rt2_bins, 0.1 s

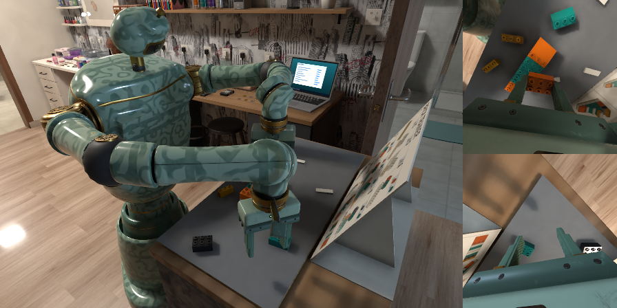R 661 -161 73, -1 -1 -100, -61 -79 1, 66. L 547 65 108, -1 0 -100, 91 42 0, 47. Base. Camera 856 -522 544, -52 68 -51, 81 59 -5

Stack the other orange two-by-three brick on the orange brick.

0 128 128 128 128 128 128 103 125 119 127 127 128 113 170 128 128 128
